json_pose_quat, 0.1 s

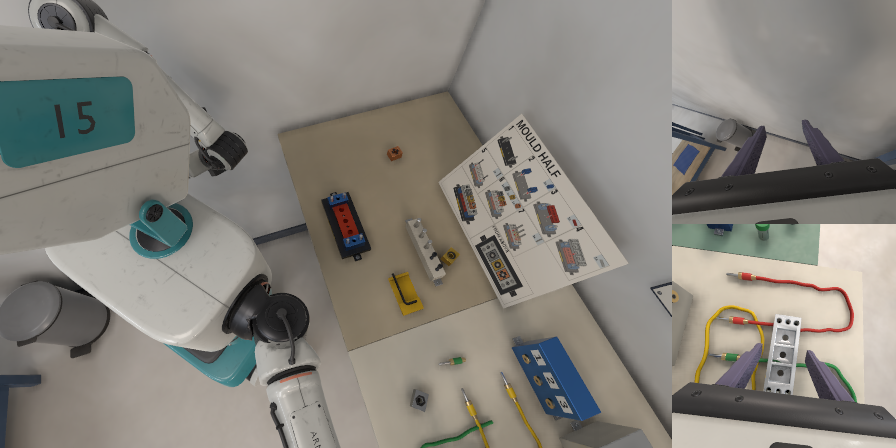R -2 -774 935, -26 -29 -92, -75 66 0, 80. L 274 227 1066, 1 73 -69, 96 -21 -20, 67. Base. Camera 34 -355 1780, 36 21 -91, 52 -85 1
{"right": {"position": [-0.002, -0.774, 0.935], "rotation": [0.181, 0.401, -0.894, 0.083], "gripper": 0.080}, "left": {"position": [0.274, 0.227, 1.066], "rotation": [0.314, -0.740, -0.544, -0.240], "gripper": 0.067}, "base": [0.000, 0.000, 0.000]}

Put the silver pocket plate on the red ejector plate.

{"right": {"position": [-0.003, -0.775, 0.919]}}
